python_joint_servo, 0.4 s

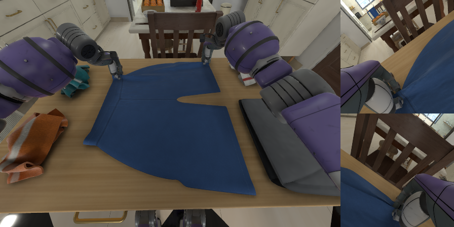R joints 106 19 -47 51 39 -67 20, 767 -177 775, 0 0 -100, 100 2 0, 0, tips 16 48 119, 20 62 124, 4 61 124, -12 61 122. L joints 99 47 -58 94 47 -72 42, 652 235 775, 2 0 -100, -100 -2 -2, 2, tips 17 -45 120, 22 -61 124, 4 -61 123, -12 -60 122. Torso joints 247. Base. Head 0 54. Camera 204 0 1118, 58 0 -81, 0 -100 0
right.servo_j([1.854, 0.323, -0.820, 0.889, 0.675, -1.175, 0.356])
right.gripper.move(0.000)
right.move_thumb(0.016, 0.048, 0.119)
right.move_index(0.020, 0.062, 0.124)
right.move_middle(0.004, 0.061, 0.124)
right.move_ring(-0.012, 0.061, 0.122)
left.servo_j([1.734, 0.829, -1.015, 1.636, 0.825, -1.261, 0.727])
left.gripper.move(0.002)
left.move_thumb(0.017, -0.045, 0.120)
left.move_index(0.022, -0.061, 0.124)
left.move_middle(0.004, -0.061, 0.123)
left.move_ring(-0.012, -0.060, 0.122)
torso.move(0.247)
base.move(0.000, 0.000, 0.000)
head.move(0.000, 0.951)

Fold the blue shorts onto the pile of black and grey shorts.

right.servo_j([1.837, 0.335, -0.821, 0.919, 0.673, -1.189, 0.367])
right.move_thumb(0.021, 0.075, 0.102)
right.move_index(0.020, 0.037, 0.115)
right.move_middle(0.004, 0.050, 0.120)
right.move_ring(-0.012, 0.057, 0.122)
left.servo_j([1.725, 0.836, -1.017, 1.649, 0.827, -1.266, 0.732])
left.gripper.move(0.000)
left.move_thumb(0.021, -0.074, 0.103)
left.move_index(0.019, -0.037, 0.115)
left.move_middle(0.005, -0.051, 0.119)
left.move_ring(-0.012, -0.057, 0.122)
